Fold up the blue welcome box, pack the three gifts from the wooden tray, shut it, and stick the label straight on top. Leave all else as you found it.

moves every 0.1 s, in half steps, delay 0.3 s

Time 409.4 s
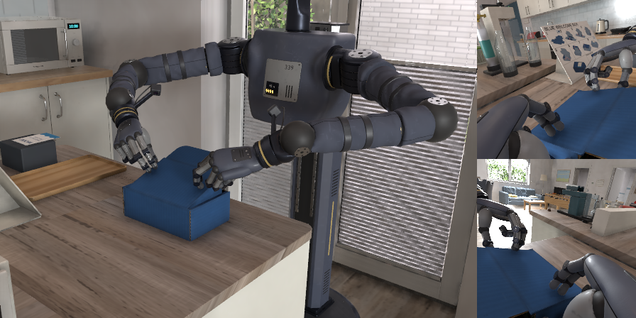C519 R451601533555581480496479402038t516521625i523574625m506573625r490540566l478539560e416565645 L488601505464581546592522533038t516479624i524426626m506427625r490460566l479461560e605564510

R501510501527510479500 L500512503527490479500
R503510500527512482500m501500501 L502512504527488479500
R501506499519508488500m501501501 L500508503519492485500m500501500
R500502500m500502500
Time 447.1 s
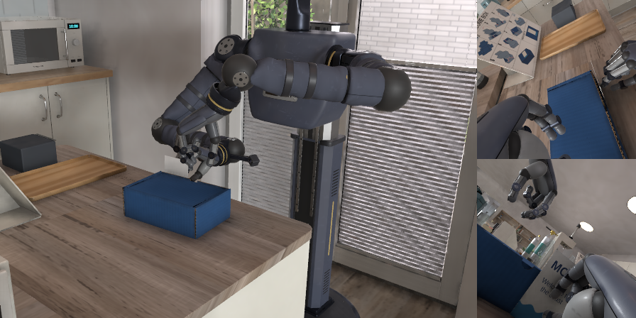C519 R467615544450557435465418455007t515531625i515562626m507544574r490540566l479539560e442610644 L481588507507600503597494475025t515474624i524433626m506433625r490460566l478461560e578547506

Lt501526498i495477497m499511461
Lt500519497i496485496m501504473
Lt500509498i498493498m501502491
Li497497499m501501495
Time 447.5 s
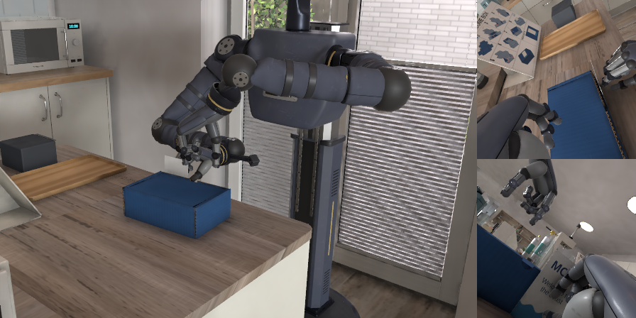C519 R467615544450557435465418455007t515531625i515562626m507544574r490540566l479539560e442610644 L481588507507600503597494475055t515499626i520404627m504454594r490460566l478461560e578547506

hold
L500494503503494503500t500496501i498503501
L500488508506482505500t501489503i500509503m500500497r500500499l501499498
L501484511508472510500t500495501i500504501m500501500r500500501l501500500
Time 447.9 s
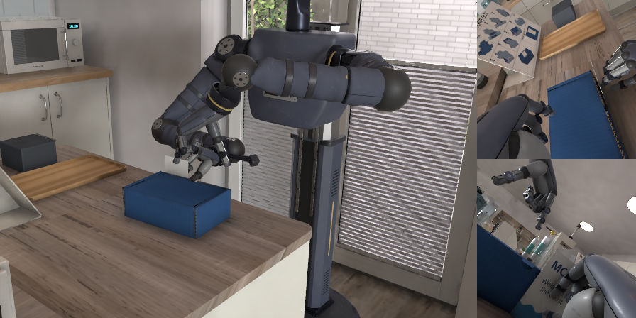C519 R467615544450557435465418455007t515531625i515562626m507544574r490540566l479539560e442610644 L481588507507600503597494475072t515512623i516395624m506456576r490460566l478461560e578547506

L502482513509470511500t500494501i500503501r501500500
L502482513510470509500t500491501i500507501m500500498r500500498l500500498
L501482511509470508500t499500500i500502500m500499500r500500501l500499500
L501482511509470508500t500497501i500505501m500500499r499500500l500500499
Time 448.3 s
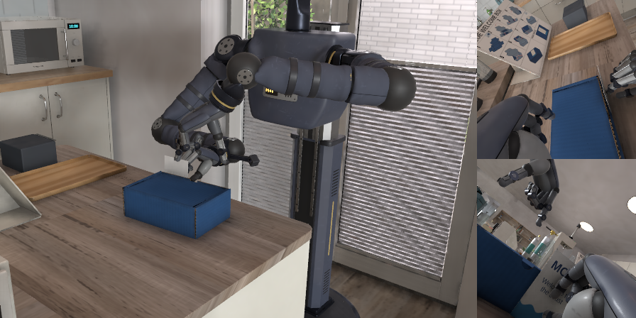C519 R467615544450557435465418455007t515531625i515562626m507544574r490540566l479539560e442610644 L481586509502600508599499489060t515505625i515402626m506457574r490460566l479461559e583546506

L501482511510470509500t500503499i500498499m500500502r500500501l500500501e523488502
L502482513509470511500t500494499i500502499e524482503
L502482513508470510500t500502499i500498499e521484503
L501484514509470508500t500496500i500505500m500500499r500500499l500500499e514492502
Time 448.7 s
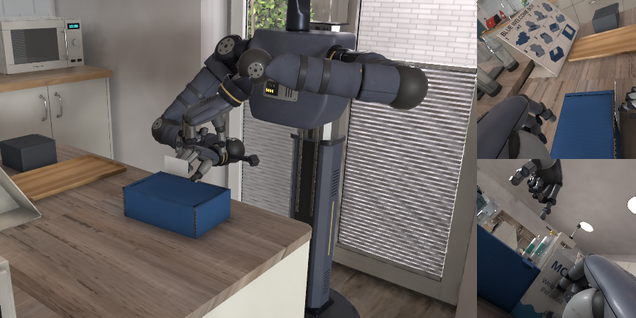C519 R467615544450557435465418455007t515531625i515562626m507544574r490540566l479539560e442610644 L481582511492599515599506512055t515501626i515406627m506456573r490460566l479461559e589545506

L499486513509468508500t500498500i500503500m499500500r500500501l500500501
L499488513509468508500t500491499i500510499m500500501
L499488516510470509500t500492499i500508499m500500501r500500501
L498490517510470509500t500491500i500509500
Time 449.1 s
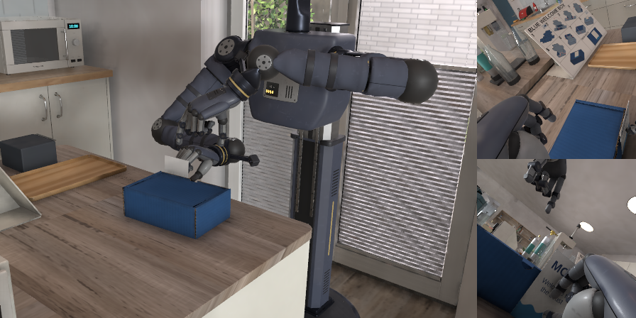C519 R467615544450557435465418455007t515531625i515562626m507544574r490540566l479539560e442611644 L481578514482597518593511535051t515498625i515408626m506456574r490460565l478461559e593542507

L498492517508470510500t500496500
L495496520508470510500t500496500i500505500
L493500526509470508500i500504500
L489504530509470508500t500497500i500505500
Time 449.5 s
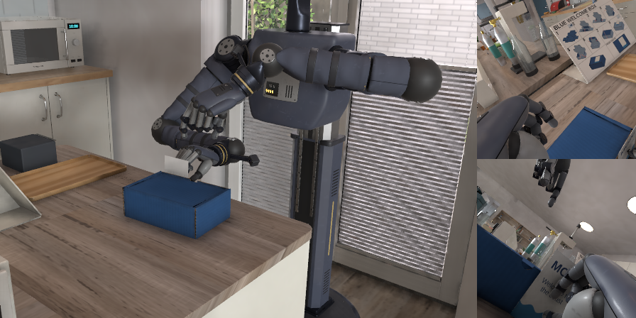C519 R467615544450557435465418455007t515531625i515562626m507544574r490540566l479539560e442611644 L480576518471594519581514556036t515488625i515419625m506457575r490460566l478461560e594542507

L487508532510470509500t500496500e473502497
L487512532510470509500t500496500i500504500
L487514532509470508500t500496500
L486514533509470508500t500496500i500504500
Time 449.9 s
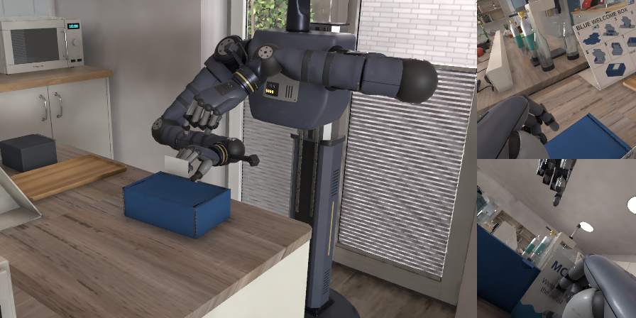C519 R467615544450557435465418455007t515531625i515562626m507544574r490540566l479539560e442611644 L478576523460590517566515574030t515485624i515424626m506457575r490460566l478461560e589543506

L486514533509470508500t500496500
L484514532509468508500t500496500i500504500
L486516533510468509500t500496500
L489512527507476507500t500496499i500505499m500500499r500500499l501500499e452506505
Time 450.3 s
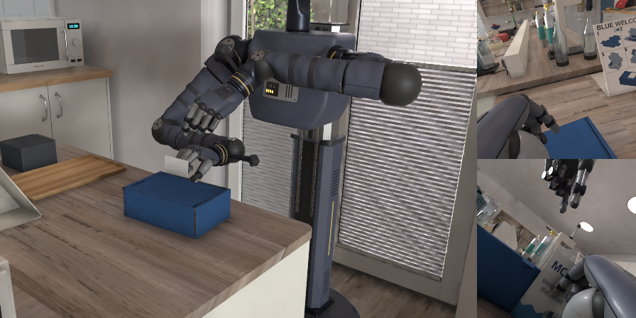C519 R467615544450557435465418455007t515531625i515562626m507544574r490540566l479539560e442611644 L474578530451586513546513588023t515480624i516428626m506457575r490460566l478461560e579545506

Lt501490498i501511497m500500497r500500497l501500498
Lt500498499i500503499m500500499r500500499l501500500
L501500499500500500500t500493499i500506499m500500499r500500499l500500499
Lt499504501i499494501m500500502r500500502l500500501
